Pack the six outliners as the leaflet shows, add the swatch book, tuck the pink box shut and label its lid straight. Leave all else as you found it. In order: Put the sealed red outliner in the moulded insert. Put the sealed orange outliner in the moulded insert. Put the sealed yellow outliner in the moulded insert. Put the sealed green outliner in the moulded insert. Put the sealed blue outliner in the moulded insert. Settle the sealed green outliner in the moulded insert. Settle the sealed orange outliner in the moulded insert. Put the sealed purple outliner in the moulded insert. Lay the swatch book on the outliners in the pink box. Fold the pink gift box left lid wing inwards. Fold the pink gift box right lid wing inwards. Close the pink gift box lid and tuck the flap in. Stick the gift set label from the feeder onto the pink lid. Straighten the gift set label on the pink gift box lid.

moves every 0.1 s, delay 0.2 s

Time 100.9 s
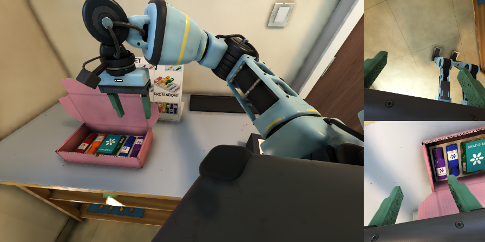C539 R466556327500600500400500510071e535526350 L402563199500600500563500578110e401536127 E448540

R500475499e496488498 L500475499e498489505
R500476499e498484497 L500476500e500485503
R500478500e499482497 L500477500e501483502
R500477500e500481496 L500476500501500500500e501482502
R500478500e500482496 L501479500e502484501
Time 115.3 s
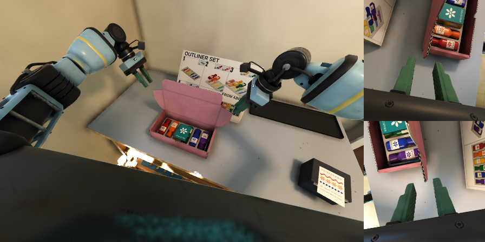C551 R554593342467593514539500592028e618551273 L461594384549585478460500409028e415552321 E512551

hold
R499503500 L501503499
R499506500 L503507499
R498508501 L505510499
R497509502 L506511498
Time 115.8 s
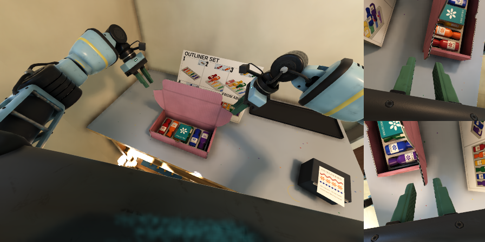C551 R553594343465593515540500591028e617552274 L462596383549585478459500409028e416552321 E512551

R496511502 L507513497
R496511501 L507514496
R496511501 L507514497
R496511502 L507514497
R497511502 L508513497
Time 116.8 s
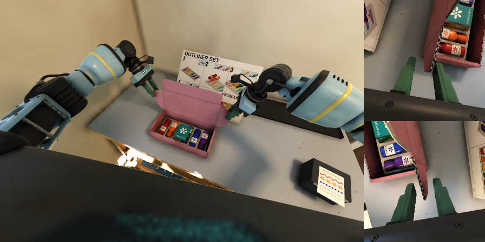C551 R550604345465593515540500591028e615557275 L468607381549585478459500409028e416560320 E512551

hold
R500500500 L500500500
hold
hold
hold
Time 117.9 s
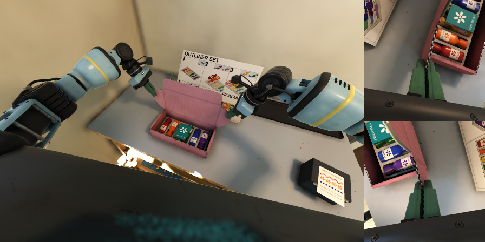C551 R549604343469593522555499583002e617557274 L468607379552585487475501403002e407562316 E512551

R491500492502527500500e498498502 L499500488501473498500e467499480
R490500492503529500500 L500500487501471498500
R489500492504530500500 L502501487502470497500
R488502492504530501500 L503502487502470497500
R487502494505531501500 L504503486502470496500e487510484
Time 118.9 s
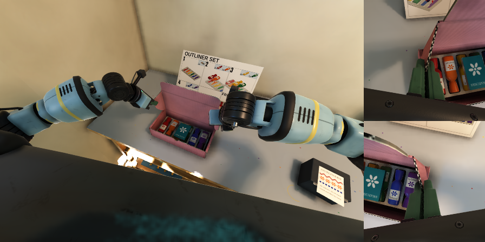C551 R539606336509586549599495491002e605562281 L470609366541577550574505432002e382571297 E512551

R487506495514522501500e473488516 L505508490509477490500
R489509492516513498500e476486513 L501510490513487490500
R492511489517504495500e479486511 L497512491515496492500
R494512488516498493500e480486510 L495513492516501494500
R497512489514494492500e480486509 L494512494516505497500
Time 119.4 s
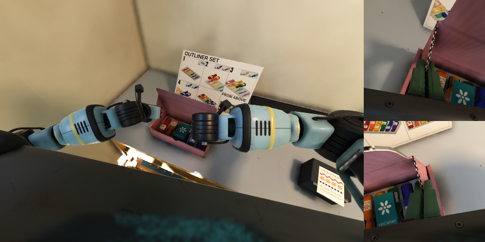C551 R532609333533574559585504447002e589560290 L472612360525560576596495472002e386584292 E512551

R499511490512492491500e481487508 L494511496514507500500
R500510492509491491500e482487507 L494509497513508502500
R501509493506491492500e483487505 L494508498511507503500
R501506496503494495500e489490503 L496505500506505503500
L498502501502501503500
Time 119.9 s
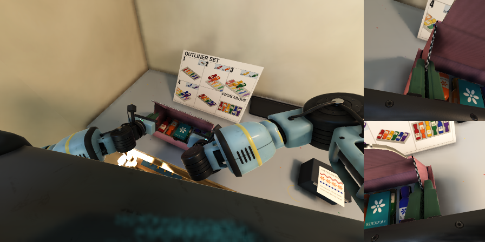C551 R531614328537551578590501457003e578552295 L470617357538535586592497461002e379588279 E512551

R501502499500499500500 L500501501
hold
R500500500500500500500
hold
hold
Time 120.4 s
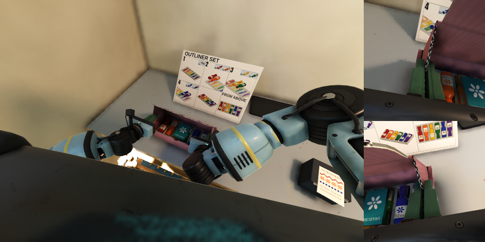C551 R531615327536547581592498461003e575550296 L469619356541530586590501456002e377588277 E512551

L500500501500499501500
R500500500500499501516
hold
hold
R501500500501500500500
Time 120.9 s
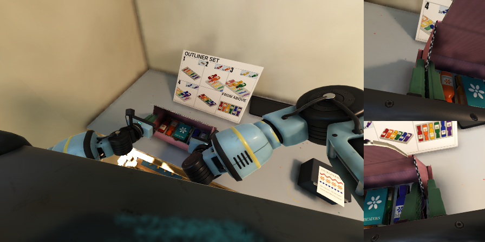C551 R531615327536547581592498461018e575550296 L469619356541531586590501456002e377588277 E512551

hold
R497497494500499500500e495495501
R493492484e487488503
R493486478499499500503e483479504
R495481477498498499509e483469503
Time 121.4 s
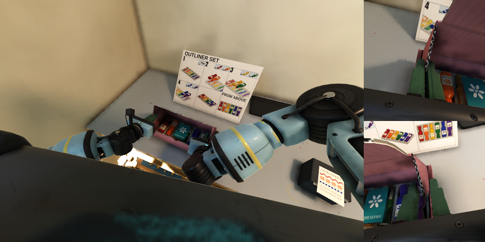C551 R530614325535547581592498462019e574549296 L469619356541531586590501457002e377588277 E512551

R499470481491492496500e499453498
R501458487480483492508e525437489
R501456494475475490500e544433479
R498461500475470490500
R494466505478469492508
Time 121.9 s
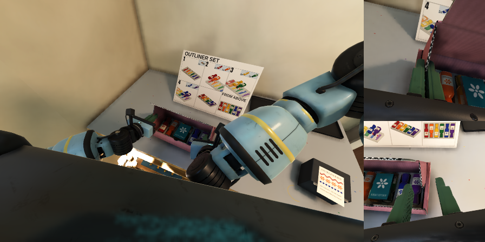C551 R529599315525560576597485481036e574528295 L469619356541531586590501456002e377588277 E512551

R490471510482469495500e537464470
R488474514484469497508e527471473
R483478520487470498500e515479481
R477483525490472500500e504492493
R472485530492473501505
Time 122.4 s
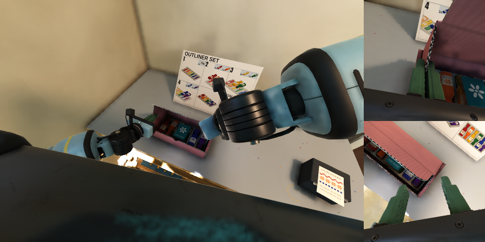C551 R524582319494583555588478543052e594504280 L469619356541531586590501457002e377588277 E512551

R466492537494474502500
R460498543496475503500
R457507545497478503500
R458514543498482503500
R467525534499488502500
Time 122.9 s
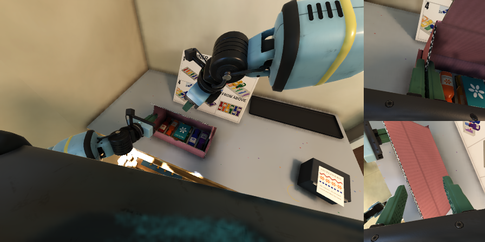C551 R506577339469588536558487581057e590509284 L469619357541531586590501457002e377588277 E512551

R477533522500494501500
R486529507500498501500
R491519495500500501500
R494514489499500501500
R494516487498500501500
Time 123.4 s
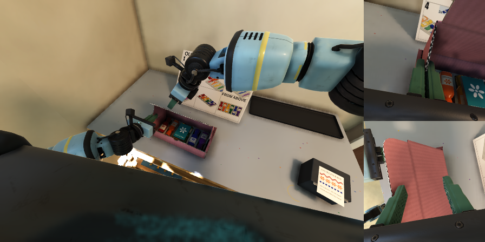C551 R492590351462588528545491589057e576526294 L469619356541531586590501456002e377588277 E512551

R495519488e497504502
R495521490498500500500e496505502
R496524491
R498524494
R499524497501499499500
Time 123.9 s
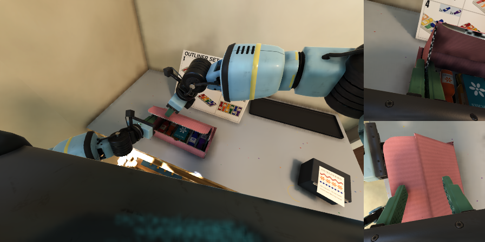C551 R490597346460588527546494589056e575528295 L469620356541531586590501457003e377588277 E512551

R501524501503499498500
R503522505505500496500
R505518508507500495500
R505511507
R504507503502500498474
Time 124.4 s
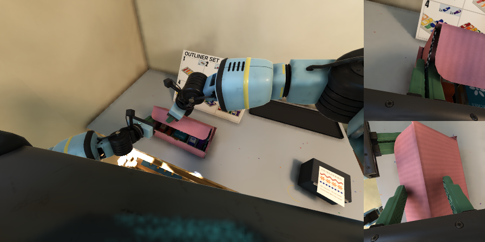C551 R490606347462587531545489589057e574532296 L469619356540532586590502457003e377588277 E512551

R502505501
hold
hold
hold
hold
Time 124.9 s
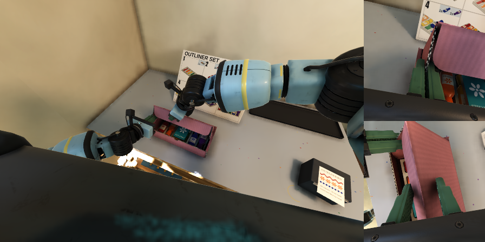C551 R491607349464587534545484588036e573532296 L469619356541531586590501457002e377588277 E512551

L500498502501500500516
hold
L500500501500499501500
R499504498499500500500
L501498494
L497495485
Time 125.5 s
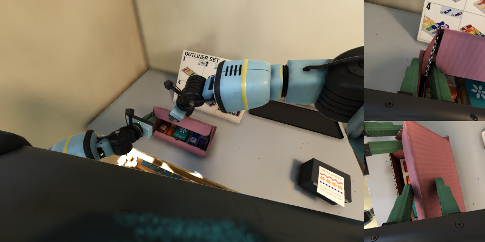C551 R491607349464587534545484588035e573531296 L468619357540531586590502457017e377588277 E512551

L493492477
L490489472
R501507501502501499500 L489489472
R500510499504501497500 L490491475
R499512497506500496500 L492496484
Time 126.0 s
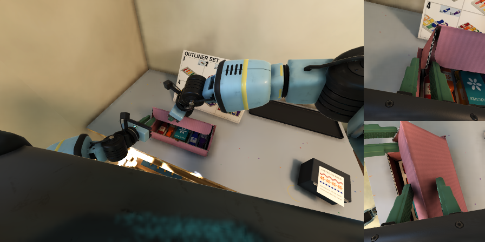C551 R491607348464587533544485588036e573531296 L465616349539531586591503458018e373585273 E512551

R498513496508500495500 L497498494
R498513495510500495500e486496501 L500500499
R498514495511500494500
R497515495511500494500
R497516494512500494500
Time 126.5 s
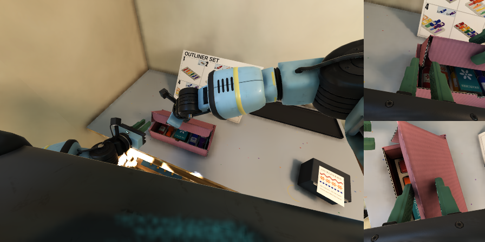C551 R490611346469584545543470585034e568529296 L462613341540531586590502457018e368580269 E512551

R497515495512500494500
R497515496512500494500
R498514496511500494500e484513501
R498513497511500495500e487515501
R498512498509500496500e492519501
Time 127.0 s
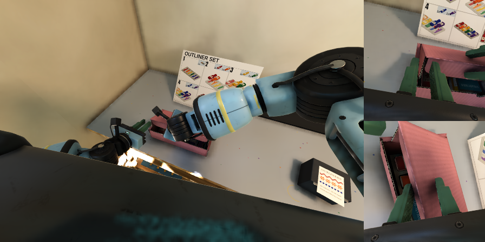C551 R488618343479575563538447576035e561534297 L462613341540531586590502457018e368580269 E512551

R498511498507500497500e496521501
R499506498501500500500e503512500
R499502498489500505500
R499501497480500509500
R498502496476500512500
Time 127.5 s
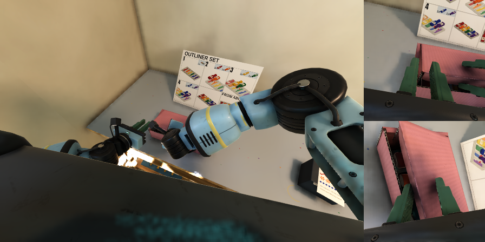C551 R488623342484567572535435568035e558542297 L462613341540531586590502457018e368580269 E512551

R497505494476500512511
R497507493477500511500
R497509494481500509517
R498507496486500507500e504504500
R500505499492501504500
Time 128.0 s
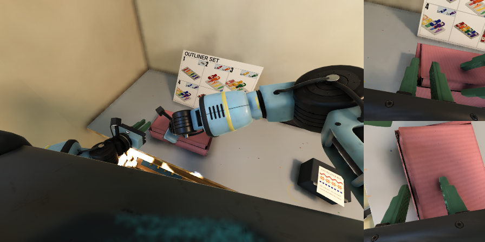C551 R486625339468585542543474586047e567541297 L462614341540531586590502457018e368580269 E512551

R500503499496500502500
hold
hold
hold
R500505499
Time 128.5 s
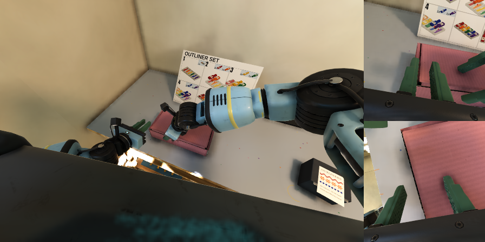C551 R485626338462587530545489589059e569542297 L462613341540531586590502457018e368580269 E512551

R500507499
R500508500
R500508500
R500507500
R500507500
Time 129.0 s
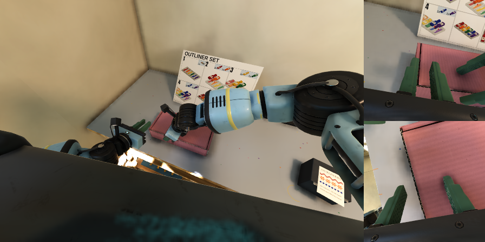C551 R485628338462587530545490589059e568543297 L462613341540531586590502457018e368580269 E512551

R500508499
R500500500
hold
hold
hold
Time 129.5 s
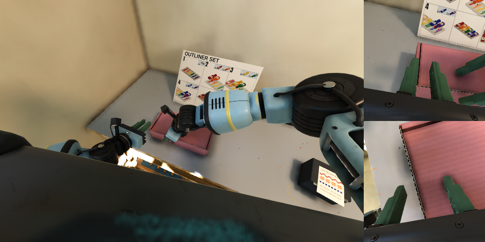C551 R485629338462588530545489589059e568544297 L462614341540531586590502457018e368580269 E512551

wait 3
R500499499
R500491499
R501483500
R501487501
hold
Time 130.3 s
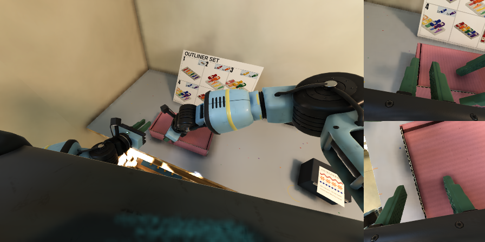C551 R485627338462588529545490589059e569543297 L462613341540531586590502457018e368580269 E512551

hold
hold
R500489500
R500479500
R500479500
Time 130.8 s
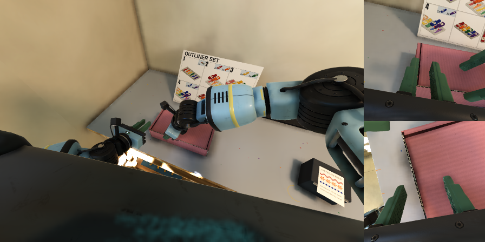C551 R486624338462588529545490589059e569541297 L462613341540531586590502457018e368580269 E512551

R500486500
R500491500
hold
hold
hold
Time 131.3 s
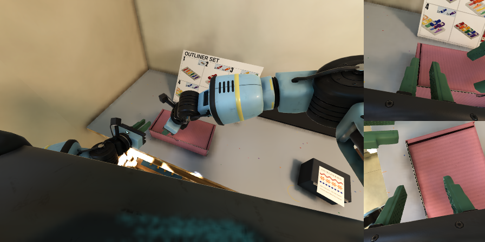C551 R486615338462588529545490589059e571536296 L462613341540531586590502457018e368580269 E512551

B499501497
B497503488
B493506475
B490510462
B487513450
R499500500 B484516440
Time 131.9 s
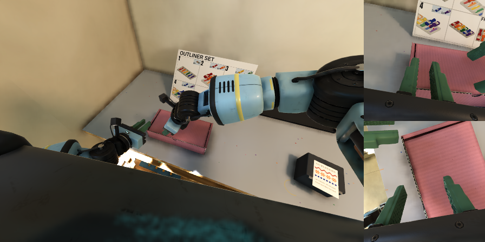C551 R486615338462588529545490589059e570536298 L462613341540531586590502457018e368580268 E512551

B482518433
B482519428
B481520425
B481520425
B482520427
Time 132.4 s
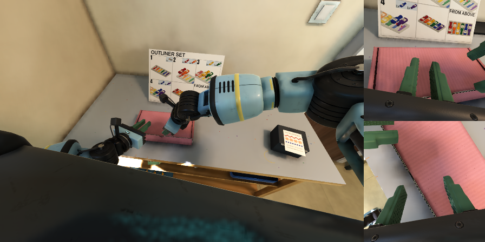C551 R486615338462588529545490589059e570536299 L462613341540531586590502457018e368580267 E512551

B483518432
B484516439
B486514448
B489511458
B492507470
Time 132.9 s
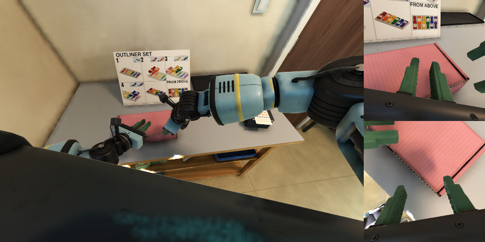C551 R486615338462588529545490589059e571536298 L462613341540531586590502458018e368580267 E512551

B496504483
hold
hold
hold
hold
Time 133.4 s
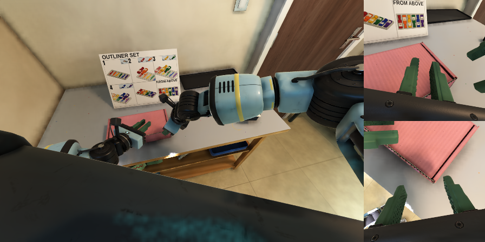C551 R486615338462588529545490589059e571536296 L462613341540531586590502457018e368580269 E512551

hold
R515501503503497501497 L491496496491500504500
R531502506507495501493 L482492492481500509500e486460512
R538501507508494502500 L481491490477500510500e487454513
R536502505508494502500 L482493490477500510500
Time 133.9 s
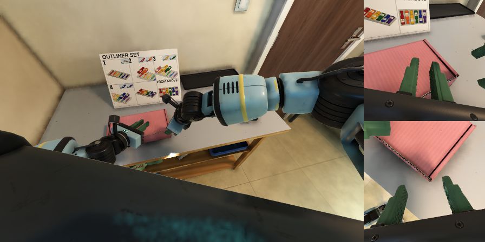C551 R490615339461586531542487590052e574536296 L459612340538540583590502457018e368577270 E512551

R535502506508494501500 L481492490478500510500
R535503506508494501496 L480493490477500511500
R537502507509493501500e534501486 L481493491476500511500
R539502507510493502500e533501484 L482492490475500511500
R543502508512493502497e536503480 L480491489473500512500
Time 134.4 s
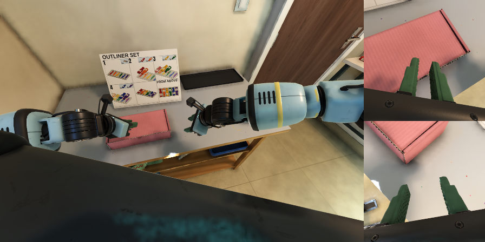C551 R510616342454580540532474591048e593536291 L449608335526577558590502457018e363559274 E512551

R552502509515491501500e540506475 L474489487468500514500
R559505510517490501496 L473489486468500514500
R561504511518490501500 L479490489475500511500
R562503511519490500496 L487494493484500508500
R561503511520491499500 L493498497492500504500
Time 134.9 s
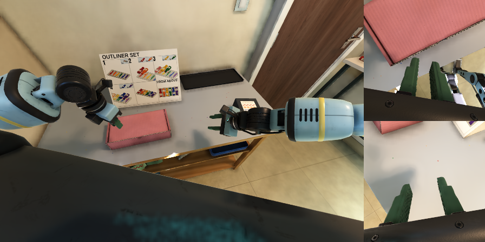C551 R537618347445566551519450585041e613539278 L436603328505599511590500456018e366557282 E512551

R561504510519492499500
R561503510518493500500
R560503511517494500500
R558504511516495499500
R552503509514496499500
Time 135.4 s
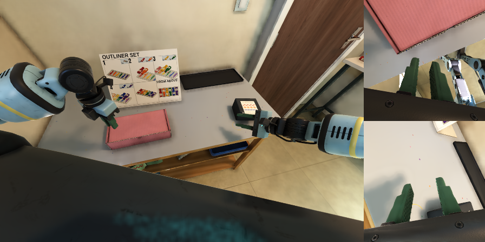C551 R571619352437547562506423564037e627545264 L433602327500600500590500456018e368558286 E512551

R538502507511497499500 L500500500
R523501504507498499500
R510500502
hold
hold
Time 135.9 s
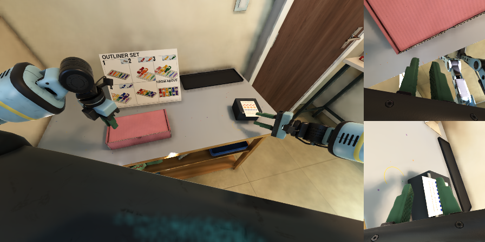C551 R592620356434535567500412547037e629552260 L433602327500600500590500456018e368558286 E512551

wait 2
R501503508
R502507514
R501509517
R502509517500500500494
R501506516
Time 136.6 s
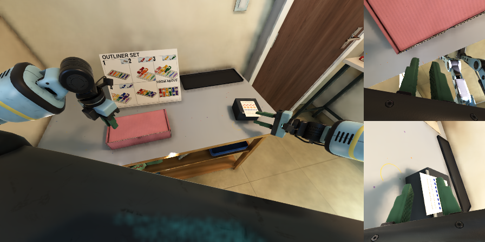C551 R592622359434535567501412547037e626554263 L433602327500600500590500456018e369558286 E512551

R501504513500500500485
R501498508
R500495502
R500495500
hold
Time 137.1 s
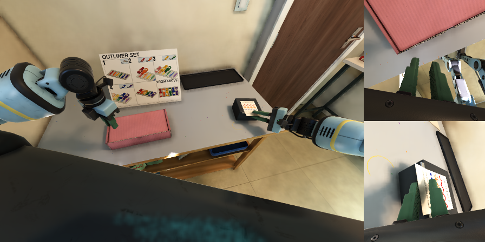C551 R593624366434535566501412547016e620558269 L433602327500600500590500456018e369558286 E512551

hold
R500500500500500500484
hold
hold
hold
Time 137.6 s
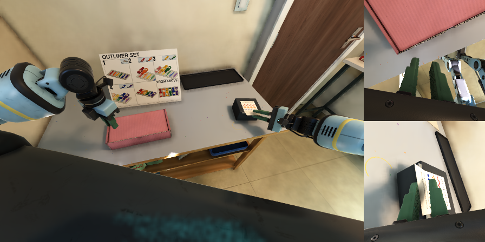C551 R593623366434535567501412547011e621557269 L433602327500600500590500456018e369558286 E512551

hold
hold
R501490499 L500501502500502500500
R501478498 L499501505500504500497
R501471498 L499501506500505500500
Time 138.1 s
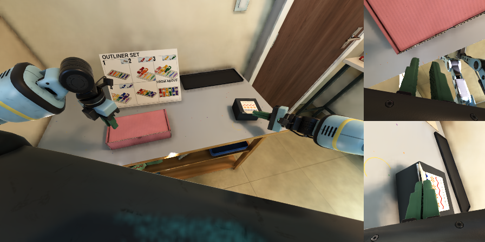C551 R593622366434534567501411547000e621557269 L433602327500600500590500456018e369558286 E512551

R500471498 L499503507500506500500
R500471499 L498504509500506500500
R498472499 L498504510500507500497
R485475497500498500500 L498504511500508500500
R470478494500496500500 L497504512501509500500
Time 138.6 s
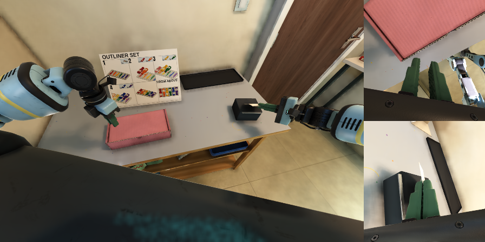C551 R593607365434535567501412547000e625546265 L433603331500600500585499447012e370558287 E512551

R454486493500495500500 L497504513501510500500
R443495492500494499500 L497505513500511500496
R438501492500493500500 L497506514500510501500
R438502492500494500500 L497505515500510501500
R438503492500494500500 L498505514500511500500
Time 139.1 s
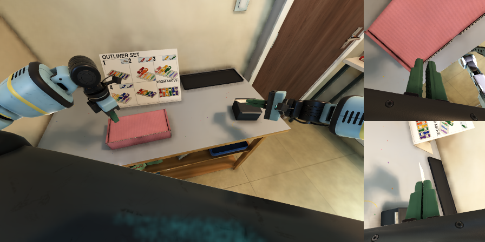C551 R571599362429535561496412547000e626539265 L431606338500600500573499432007e371560289 E512551

R438502492500494500500 L497505514500511500500
R438502492500495501500 L497505514501511500500
R439502492500496501500 L497505515501511500493
R439502492500497500500 L497505515500510500500
R439501492500497500500 L497505514500510500500
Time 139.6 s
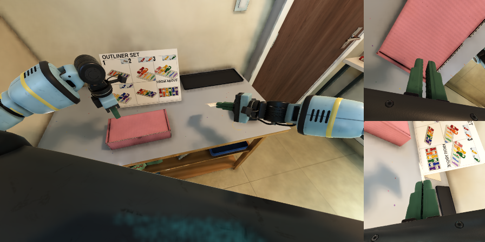C551 R537601358423535553492412546000e618543274 L430609346500600500558500418007e374562292 E512551

R438501491500497501500 L497505513500510500500
R438501492501498501500 L497505513501510500500
R439502492501498500500 L498504512501509500500
R439503492 L498504511500509500500
R439503492500499501500 L498503510500508500500
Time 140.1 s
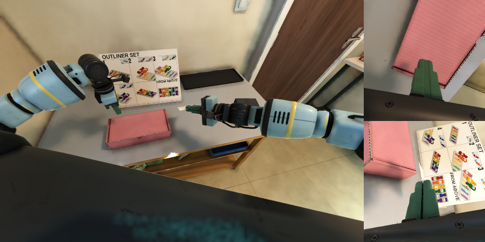C551 R503602354420535549490412546000e606555283 L428611353500600500541500409000e377563295 E512551

R439505492 L498503509500507500500
R439505492 L499503508500506500500
R439506492 L499503507500505500500
R441506493 L498502506501504500500
R445506493 L499501504501503500500
